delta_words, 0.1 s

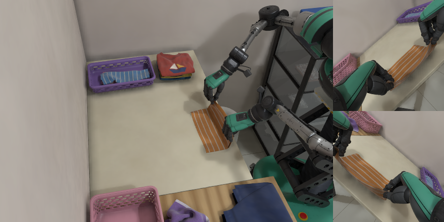R 205 947 1049, -3 99 -10, -92 -7 -39, 0, tips 17 42 125, 24 54 127, 3 47 126, -12 47 122, -28 49 109. L 252 945 853, -8 99 9, 100 8 -3, 0, tips 15 -38 125, 23 -50 126, 3 -47 125, -12 -47 122, -28 -49 109. Base. Camera 1772, 0 69 72, 100 0 0

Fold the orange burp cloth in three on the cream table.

R left 13 up 3 near 4 tipaway 2 tipright 8t501526489i497484494m501493496l500500500 L left 14 up 4 near 4 tipaway 1 tipright 8 open 1t502475489i496515493m501505497l500500500 B500500500
